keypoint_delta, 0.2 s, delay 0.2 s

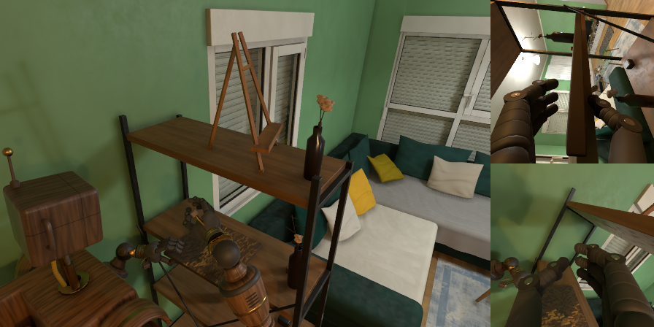R -166 573 807, -53 -4 85, 71 -56 42, 9, tips 0 -14 145, 23 13 147, 0 12 146, -23 13 147. L -268 909 953, 100 0 -3, 0 100 0, 46, tips 0 34 145, 23 -30 147, 0 -30 147, -23 -30 147. Camera 2211, 1 45 89, 100 -1 0

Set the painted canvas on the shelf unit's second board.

R484584522455487456459493473t500500500i500500500m500500500r500500499 L492503471493495450493504450t500498500i500499500m500499500r500499500
